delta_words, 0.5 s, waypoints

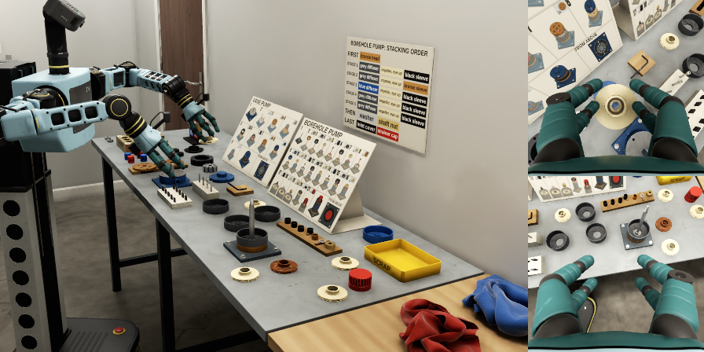R -246 467 1567, 61 77 19, 29 0 -96, 56, tips 19 -36 131, 19 36 131, -19 36 131, -19 -36 131. L -198 523 2172, 62 76 -20, -31 0 -95, 35, tips 19 25 131, 19 -25 131, -19 -33 132, -19 32 132. Base. Camera 708, 0 30 95, 100 0 0

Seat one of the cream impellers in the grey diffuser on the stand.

R right 0 open 1t500500500i500501500m500501500r500500500 L left 9 up 15 near 142 cw 15 open 1t500500500i500499500m500543482r500458483 B500500500
